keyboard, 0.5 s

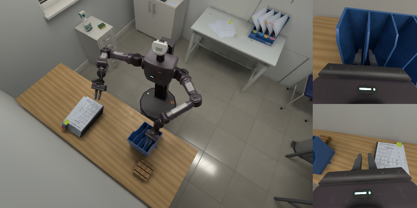R -447 1168 629, -20 56 -80, -97 0 24, 18. L -31 1342 293, -45 59 -68, -84 0 55, 18. Base. Camera 2256, 3 89 45, 100 -3 0

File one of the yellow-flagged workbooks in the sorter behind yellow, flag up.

L> d32 r49 w48
